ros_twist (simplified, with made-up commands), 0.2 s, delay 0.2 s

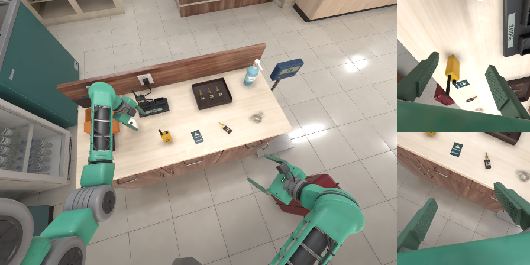R 457 -98 294, 16 62 -77, 98 0 20, 104. L 330 494 182, 14 -15 -98, 93 35 8, 84. Base. Camera 245 35 879, 30 23 -93, 61 -79 0

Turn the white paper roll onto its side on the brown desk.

right_twist: {linear: {x: 0.000, y: 0.000, z: 0.000}, angular: {x: 0.00, y: 0.00, z: 0.00}}
right_gripper: {position: 0.104}
left_twist: {linear: {x: -0.029, y: 0.087, z: -0.087}, angular: {x: 0.62, y: 0.22, z: -0.27}}
left_gripper: {position: 0.084}
cmd_vel: {linear: {x: 0.000, y: 0.000}, angular: {z: 0.00}}
